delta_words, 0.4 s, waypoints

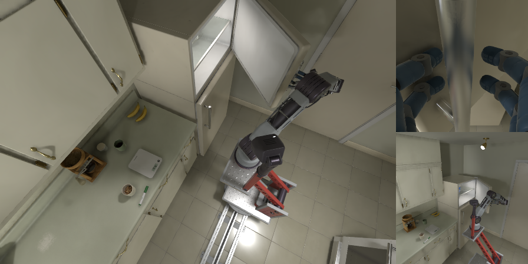R 536 890 841, -87 21 45, 46 0 89, 40, tips 18 -28 146, 18 29 146, -18 29 146, -18 -29 146. Base. Camera 2251, -4 88 46, 100 4 0

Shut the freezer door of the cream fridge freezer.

R left 98 down 1 near 35 ccw 6 open 3t500498500i500500500m500500500r500500500 B500500500
